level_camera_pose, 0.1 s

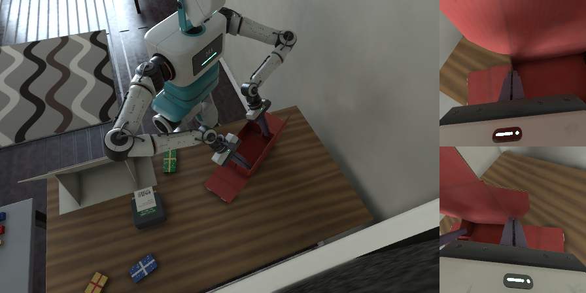R 148 916 470, 67 74 -11, -54 37 -76, 3. L 274 987 695, 45 84 -32, -60 1 -80, 2. Base. Camera 1042, 3 85 52, 100 -3 0
R537729367567574489446537424003 L569747424545584468440501420002 B500500500

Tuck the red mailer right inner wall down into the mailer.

R537729367566574489446537424036 L568749424544584469440503420000
